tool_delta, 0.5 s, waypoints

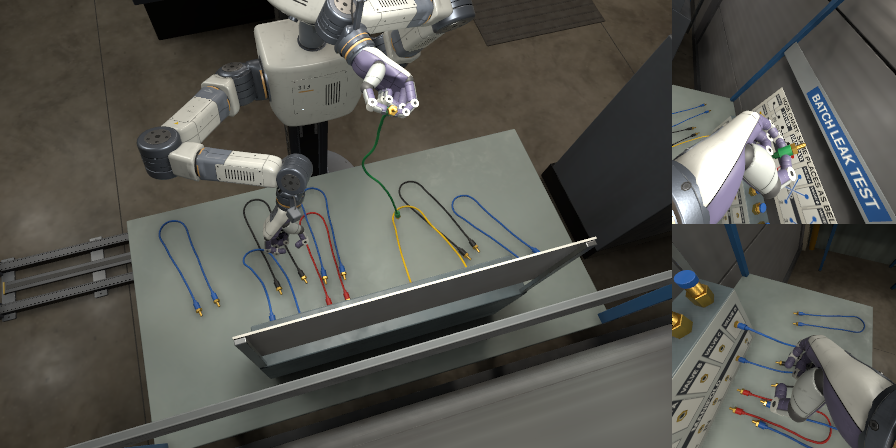R -80 1118 403, 42 84 -36, -90 35 -25, 14, tips 17 26 106, 17 68 108, 6 44 74, -10 40 66, -21 39 59. L 112 694 498, -6 10 -99, -98 -22 4, 3, tips 18 -33 106, 18 -57 109, 6 -46 63, -10 -43 55, -22 -42 50. Base. Camera 1350, 2 92 39, 100 -2 0

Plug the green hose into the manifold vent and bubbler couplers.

R498485504500500500501t500499500i500499500m500500500r500500500l500500500 L501481535500500500497t502481489i505523482m500501500r500500500l501500501 B500499500
